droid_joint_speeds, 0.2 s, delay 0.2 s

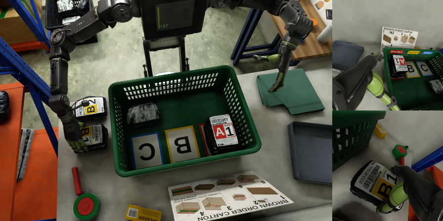R joints 2 68 -8 84 79 -47 -7, 454 -507 75, -2 11 -99, 100 3 -2, 96, tips 14 -13 122, 21 114 118, 4 113 122, -13 112 119, -28 107 100. L joints 0 72 20 118 98 -69 49, 412 301 327, -3 -72 -69, -98 -12 17, 96, tips 15 33 110, 21 -126 111, 4 -126 112, -12 -127 108, -29 -120 89. Torso joints 457. Base. Camera 835 -171 1087, -40 7 -91, 18 98 -1

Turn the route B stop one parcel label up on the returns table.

[0.00, 0.00, 0.00, 0.00, 0.00, 0.00, 0.00, 0.00, 0.009, -0.073, -0.001, 0.002, 0.033, -0.005, -0.002, 0.029, -0.004, 0.003, 0.036, -0.011, 0.000, 0.000, 0.000, 0.00, 0.00, 0.00, 0.00, 0.00, 0.00, 0.00, 0.00, 0.000, 0.000, 0.000, 0.000, 0.000, 0.000, 0.000, 0.000, 0.000, 0.000, 0.000, 0.000, 0.000, 0.000, 0.000, 0.000, 0.000, 0.000, 0.00]
